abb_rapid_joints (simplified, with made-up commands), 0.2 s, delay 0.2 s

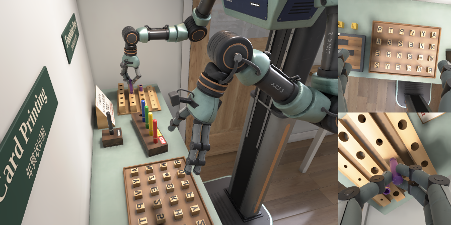R joints -1 30 94 25 -89 39, 427 -417 120, 7 -8 -99, 79 -60 10, 3, tips 0 -11 144, 12 10 146, -12 9 146. L joints -11 14 136 12 -103 100, 402 265 269, 37 0 -93, 0 -100 0, 126, tips 0 75 145, 12 -74 147, -12 -74 147. Torso joints 914. Base. Camera 546 626 625, -25 -79 -56, -96 30 0
T_ROB_R: MoveAbsJ [-1.2,29.7,94.4,25.2,-89.0,39.2], v10, fine, tool0;
T_ROB_R: g_MoveTo 2.6;
T_ROB_R: Set_thumb [0.0,-10.6,144.1];
T_ROB_R: Set_index [11.5,9.7,145.5];
T_ROB_R: Set_middle [-11.5,8.5,145.8];
T_ROB_L: MoveAbsJ [-10.6,14.2,136.4,12.4,-102.8,100.4], v10, fine, tool0;
T_ROB_L: g_MoveTo 126.1;
T_ROB_L: Set_thumb [0.0,75.1,145.4];
T_ROB_L: Set_index [11.5,-74.1,146.5];
T_ROB_L: Set_middle [-11.5,-74.1,146.5];
Set_torso [914.3];
Set_base [0.0,0.0,0.0];

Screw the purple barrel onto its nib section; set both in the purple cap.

T_ROB_R: MoveAbsJ [4.0,25.9,89.3,20.3,-94.9,94.1], v150, fine, tool0;
T_ROB_R: g_MoveTo 0.0;
T_ROB_R: Set_thumb [0.0,4.8,136.7];
T_ROB_R: Set_index [11.5,-2.8,140.1];
T_ROB_R: Set_middle [-11.5,-5.4,140.0];
T_ROB_L: MoveAbsJ [-10.5,13.9,136.3,12.1,-103.0,100.2], v10, fine, tool0;
Set_base [0.0,-0.1,0.0];
